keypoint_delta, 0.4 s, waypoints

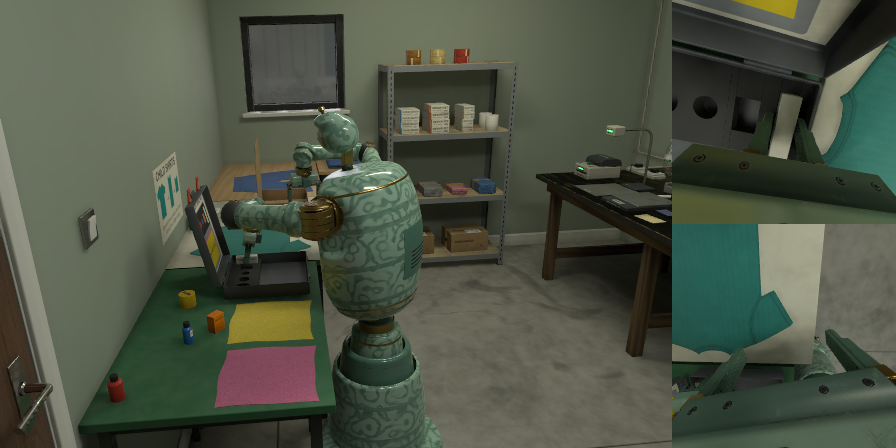R -149 594 2076, -4 99 13, 95 -1 32, 110. L -370 761 1860, -21 98 -2, -10 0 100, 30. Base. Camera 803, -1 32 95, 100 3 0

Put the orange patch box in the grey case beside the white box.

R500500500 L500476498500499500500499500 B500500500
